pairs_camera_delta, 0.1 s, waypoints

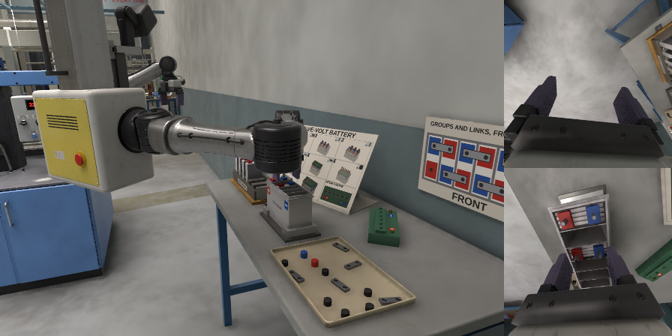R 110 23 1049, 1 94 33, 95 -12 30, 58. L -378 -308 1536, 3 96 27, 84 12 -52, 94. Base. Camera 477, -3 -96 -27

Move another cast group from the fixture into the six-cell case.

R: position x=-22 y=-37 z=+56 rotation rx=-0.1 ry=+0.0 rz=-0.1 grip=+5 | L: position x=+0 y=+0 z=+0 | base forward=+0 left=+0 turn_left=+0.0
